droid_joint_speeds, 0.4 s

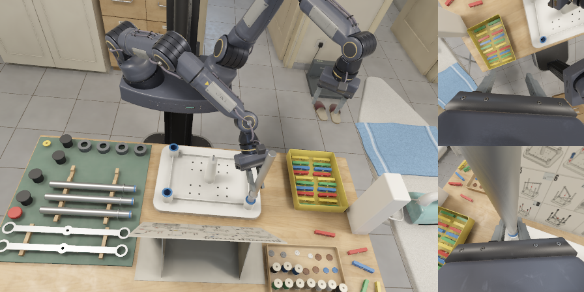R joints -45 78 10 59 -76 36 76, 555 305 169, 63 28 -72, 40 -92 0, 24. L joints 11 7 -24 79 -13 83 -61, 358 501 381, 0 0 -100, -44 -90 0, 66. Torso joints 581. Base. Camera 1086 65 1061, -61 10 -79, 0 99 13

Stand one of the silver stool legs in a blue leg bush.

[-0.04, 0.00, -0.08, 0.06, -0.09, -0.06, 0.16, 0.91, 0.00, 0.00, 0.00, 0.00, 0.00, 0.00, 0.00, 0.40, 0.000, 0.000, 0.000, 0.000]
